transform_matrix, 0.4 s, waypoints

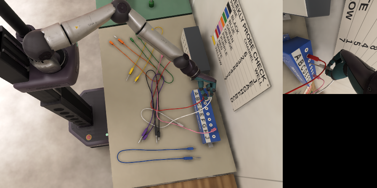R 749 -203 156, 5 -85 -52, 99 9 -5, 3, tips 15 33 125, 16 57 126, 7 45 62, -10 43 56, -22 42 51. Base. Camera 422 -490 1168, 0 33 -94, 99 -14 -5
matrix: -0.089 0.995 0.054 0.749 0.515 0.093 -0.852 -0.203 -0.852 -0.048 -0.521 0.156; gripper: 0.003; thumb: 0.015 0.033 0.125; index: 0.016 0.057 0.126; middle: 0.007 0.045 0.062; ring: -0.010 0.043 0.056; little: -0.022 0.042 0.051
base: 0.000 0.000 0.000

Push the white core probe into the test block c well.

matrix: -0.063 0.996 0.070 0.750 0.508 0.093 -0.856 -0.202 -0.859 -0.018 -0.512 0.149; gripper: 0.000; thumb: 0.015 0.046 0.122; index: 0.018 0.044 0.121; little: -0.021 0.041 0.052
